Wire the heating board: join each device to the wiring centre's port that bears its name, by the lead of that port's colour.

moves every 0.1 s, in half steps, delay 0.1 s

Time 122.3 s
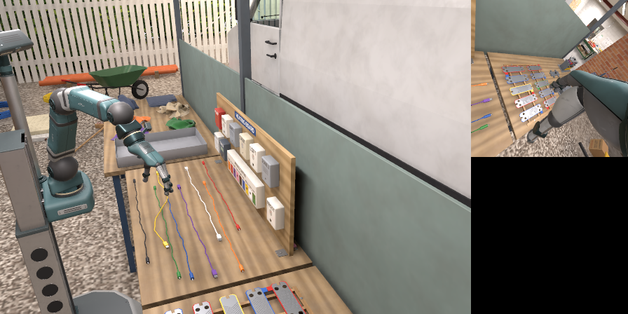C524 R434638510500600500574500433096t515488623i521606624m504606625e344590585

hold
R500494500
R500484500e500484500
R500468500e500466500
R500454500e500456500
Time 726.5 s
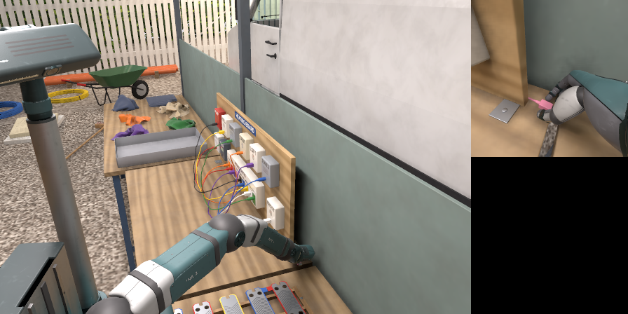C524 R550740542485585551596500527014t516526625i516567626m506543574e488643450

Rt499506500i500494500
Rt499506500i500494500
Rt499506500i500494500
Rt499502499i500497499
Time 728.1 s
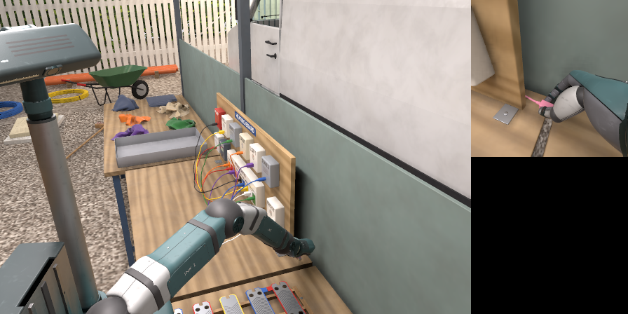C524 R549730537486585551596500527004t516533624i516559625m506544567e487630448

hold
hold
R501484484496492491500m500501498
R505468466490486481500
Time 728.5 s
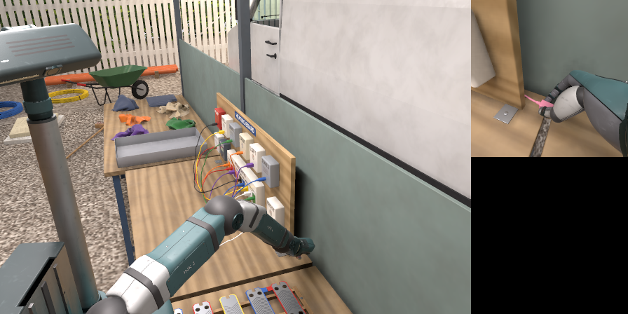C524 R549729537486585551596499528004t516533624i516559625m506544564e487627447

R507454457489482477500
R505450456487480475500
R502446460485478472500
R504444462485478472500
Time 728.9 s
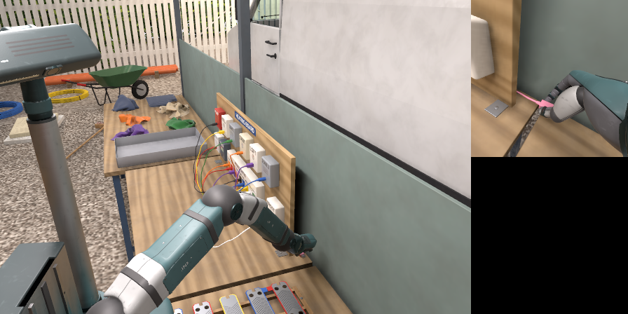C524 R550720527496591542590485541004t516533624i516559625m506545563e486615442

R503438466485480472500
R502434472487480473500
R501430476485480472500
R501428476485480472500
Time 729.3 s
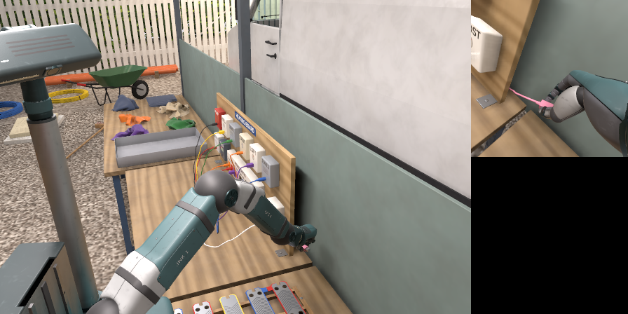C524 R552708521508594534580474554004t516533624i516559625m506545563e484606438

R501424476486480470500
R501422478488482471500
R500416482488482471500
R499412485488482471500
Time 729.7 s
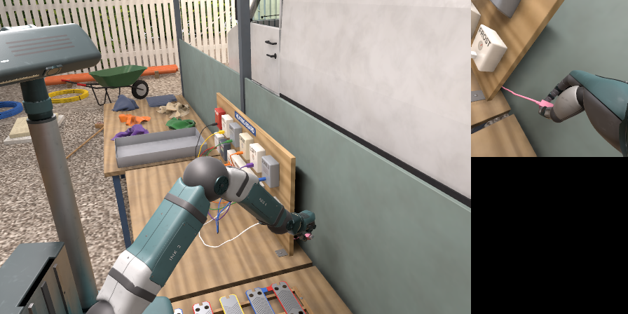C524 R552692516524593527564464568004t516533624i516559625m506545563e479595432

R496408491488482471500
R495408495487484473500
R494408499489484475500
R496408501489486475500
